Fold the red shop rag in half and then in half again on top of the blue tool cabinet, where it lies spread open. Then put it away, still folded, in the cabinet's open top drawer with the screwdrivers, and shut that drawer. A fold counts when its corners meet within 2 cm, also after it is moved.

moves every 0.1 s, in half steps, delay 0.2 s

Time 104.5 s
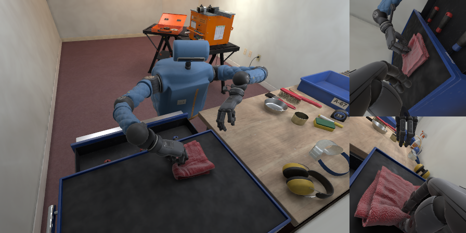C539 R504642352518598498598482509005t516535624i524557625m506557624r486543557e443619414 L564629395519588457578514562060t517492624i527415625m506415624r487460567e626606485

R415496458500534502500
R419496469500536502500i499487495
R421496480500536502500
R424496491500536500500
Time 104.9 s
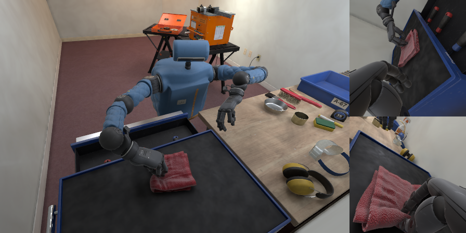C539 R483641339517598494597482483005t515535624i524556625m506557625r486543557e440618416 L564629395519588457578514562060t517492624i527415625m506415624r487460567e626606485

R430494502498536500500e427506530
R436492510498536501500e425500540
R445492518500536502500e433504542
R451492526500536500500
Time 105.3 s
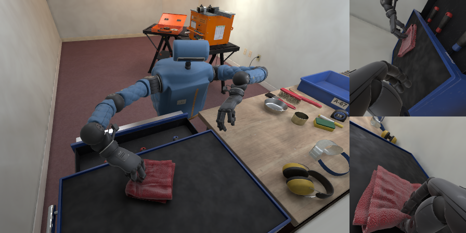C539 R466641336514598489589482457005t514535624i524556625m506557625r486543557e424618423 L564629395519588457578514562060t517492624i527415625m506415624r487460567e626606485

R456490531500536500500
R459490534500536500500
R467490537500536500500
R470490540500534500500m500490495
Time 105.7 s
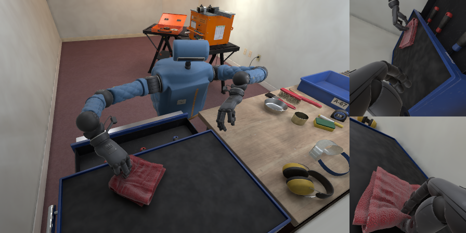C539 R455640342510598486573483434005t513535624i524556625m506557625r486543557e409621434 L564629395519588457578514562060t517492624i527415625m506415624r487460567e626606485

R476490542500532500500
R484492533500526500500
R494494517
R499496506502504500500
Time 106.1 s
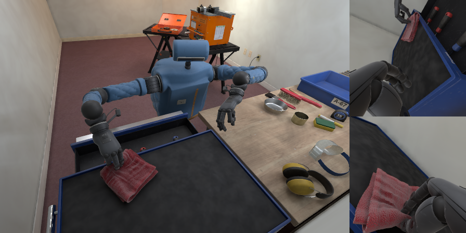C539 R449639349507598483556482419005t513535624i524555625m506557625r486543557e402624441 L564629395519588457578514562060t517492624i527415625m506415624r487460567e626606485

hold
R501496502
hold
R500496510500504500500 L497496503502500500500
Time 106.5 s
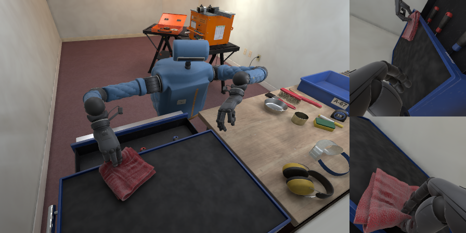C539 R447638350505598483551483416005t513535624i524555625m506557625r486543557e401625442 L564629395519588457578514562060t517492624i527415625m506415624r487460567e626606485

R492494525500516500500 L487498503502498500500
R482492541498526500500 L475500500501496502500
R478492552498530500500 L463502500503494503500
R474494560500530500500 L451504499505492503500
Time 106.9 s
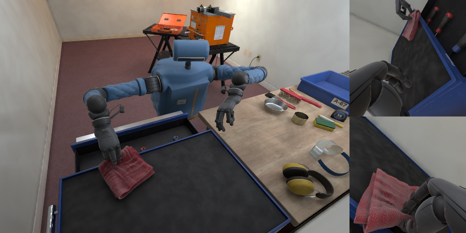C539 R446638354504598483544483412005t512535624i524555625m506557625r486543557e399626444 L562629395519589458577513562060t517492624i527415625m506415624r487460567e625606484

R469496565502528500500 L443506497507490504500
R464498566502526500500 L437508498507490504500
R460506565500522500500 L433506497507490506500
R459516562500516500500e483538547 L431506496507490506500e438490473
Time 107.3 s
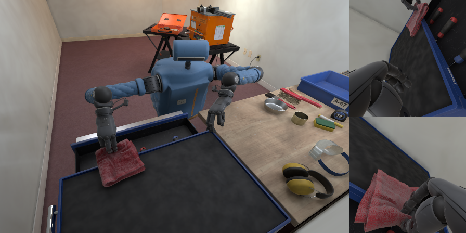C539 R439638367500598482523482404005t512535624i524555625m506557625r486543557e394631453 L551631394519591464572512568060t517492624i527415625m506415624r487460567e617604479

R458524558502512500500e483544547 L431506496507490506500
R464536551502508500500 L431506496505490505500
R469550544504504501500 L435508495505490505500
R475560535509500504500 L439506496507490504500
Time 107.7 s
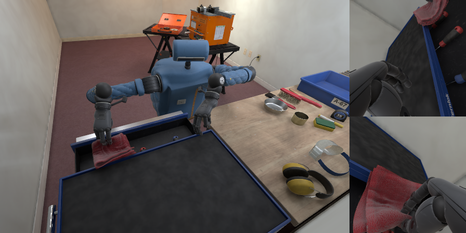C539 R429644381498598482511482402004t512535624i524555625m506557625r486543557e388642467 L533634392517594471565511575060t517492624i527415625m506415624r487460567e600602473

R484568525521500509500 L445504498507490504500
R490570518528500513500 L451504499503492505500
R495566513531500515500e502488482 L463504500503494503500
R498554510531500515500e505486470 L473502500503496503500
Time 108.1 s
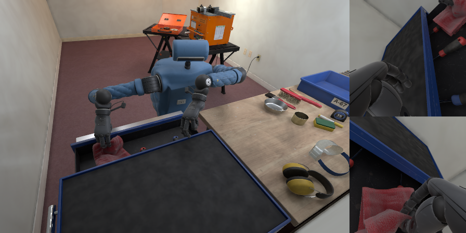C539 R425658386494600493511493401004t512535624i524555625m506557625r486543557e387645473 L521635391517596477560509580060t517492624i527415625m506415624r487460567e590602470

R497540505529500515500 L481498502
R499524504524500512500 L489498504
R501510504
hold
